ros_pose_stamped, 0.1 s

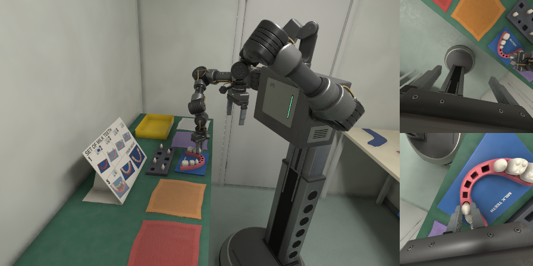R 345 -378 867, 0 0 -100, 93 38 0, 20. L 313 -47 1213, 0 0 -100, 0 -100 0, 110. Base. Camera 804 818 1588, -32 -85 -43, -94 33 6
right_pose: {position: {x: 0.3453, y: -0.3779, z: 0.8669}, orientation: {x: 0.559, y: 0.829, z: 0.000, w: 0.001}}
right_gripper: {position: 0.0204}
left_pose: {position: {x: 0.3134, y: -0.0469, z: 1.2125}, orientation: {x: -1.000, y: 0.000, z: 0.000, w: 0.000}}
left_gripper: {position: 0.1100}
base: {forward: 0.0000, left: 0.0000, turn_left: 0.000}

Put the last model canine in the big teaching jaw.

right_pose: {position: {x: 0.3451, y: -0.3775, z: 0.8595}, orientation: {x: 0.559, y: 0.829, z: 0.001, w: 0.000}}
right_gripper: {position: 0.0004}
left_pose: {position: {x: 0.3132, y: -0.0468, z: 1.2126}, orientation: {x: -1.000, y: 0.000, z: 0.000, w: 0.000}}
